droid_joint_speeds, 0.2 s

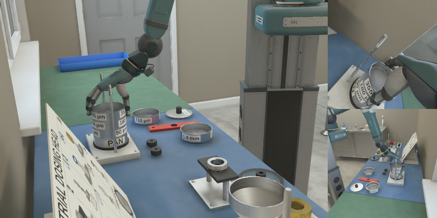R joints 76 61 101 -26 2, 221 -573 123, 5 -10 -99, 21 -97 11, 96, tips 15 -6 124, 22 108 122, 3 106 126. Torso joints 830. Base. Camera 1243 -325 494, -94 -8 -33, -7 100 -4

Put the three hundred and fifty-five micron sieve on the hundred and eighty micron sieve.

[0.00, 0.00, 0.00, 0.00, 0.00, 0.02, 0.000, -0.170, -0.002, 0.012, 0.138, -0.031, -0.007, 0.097, -0.009, 0.000, 0.000, 0.000, 0.00]
